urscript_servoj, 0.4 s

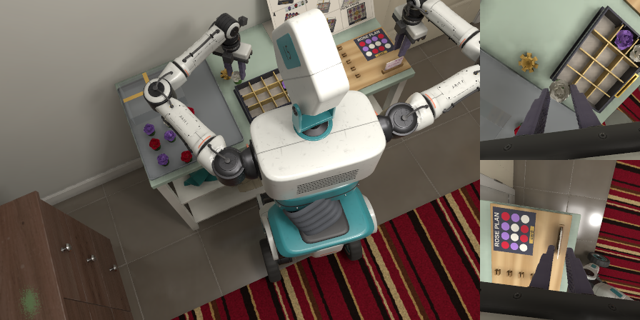R joints 110 79 -107 101 -86 92 -77, 413 -447 127, 0 0 -100, -99 -15 0, 22. L joints 95 32 -88 92 94 -94 24, 489 139 140, 0 0 -100, -59 -81 0, 40. Torso joints 279. Base. Camera -426 207 1461, 40 0 -92, -24 -96 -11
servoj([1.9136, 1.3744, -1.8598, 1.7644, -1.4941, 1.6013, -1.3408]) # right
rq_move(211) # right
servoj([1.6514, 0.5548, -1.5387, 1.6003, 1.6399, -1.6465, 0.4189]) # left
rq_move(176) # left
set_torso([0.279])
set_base([0.000, 0.000, 0.0000])

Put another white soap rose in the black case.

servoj([1.6535, 0.3442, -1.5530, 1.5974, 1.6524, -1.6136, 0.6251]) # left
rq_move(184) # left
set_base([0.000, 0.000, -0.0001])
